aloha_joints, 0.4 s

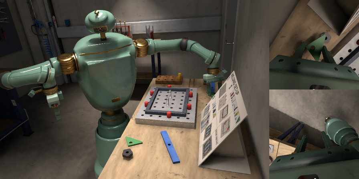R joints 88 84 -66 131 -126 122 96, 365 -359 172, 1 0 -100, -100 1 -1, 50. L joints 77 81 -72 92 111 -85 21, 493 514 82, 21 -4 -98, -24 -97 -1, 56. Torso joints 258. Base. Camera 1335 -328 674, -84 33 -42, 41 91 -10
[1.352, 1.419, -1.262, 1.608, 1.942, -1.488, 0.365, 0.51, 1.531, 1.465, -1.159, 2.291, -2.207, 2.124, 1.678, 0.45, 0.258, 0.000, 0.000, 0.000]

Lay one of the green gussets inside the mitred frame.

[1.351, 1.460, -1.208, 1.978, 2.057, -1.595, 0.156, 0.42, 1.531, 1.464, -1.160, 2.290, -2.208, 2.123, 1.678, 0.45, 0.258, 0.000, 0.000, 0.000]
